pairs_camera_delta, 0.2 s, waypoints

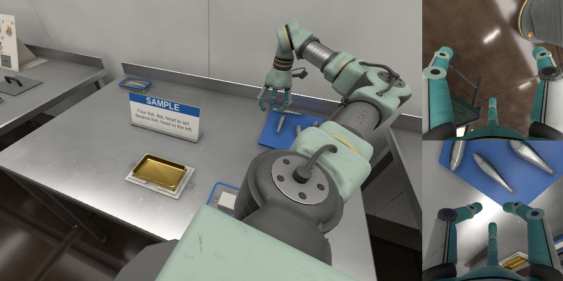R 227 -128 729, 0 73 69, -28 66 -70, 44, tips 0 -30 147, 26 15 146, -26 15 146. L -401 578 -184, 0 72 69, 47 -61 63, 142, tips 0 82 147, 71 -41 147, -71 -41 147. Base. Head -62 44. Camera 522, 0 -72 -69

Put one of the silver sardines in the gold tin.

R: position x=+97 y=-18 z=+58 rotation rx=+0.4 ry=+0.7 rz=+0.6 grip=-1 thumb thumb_x=+0 thumb_y=+0 thumb_z=+0 index index_x=+0 index_y=+0 index_z=+0 middle middle_x=+0 middle_y=+0 middle_z=+0 | L: position x=+0 y=+1 z=+0 | base forward=+0 left=+0 turn_left=+0.0 | head pan=+0.8 tilt=+0.0
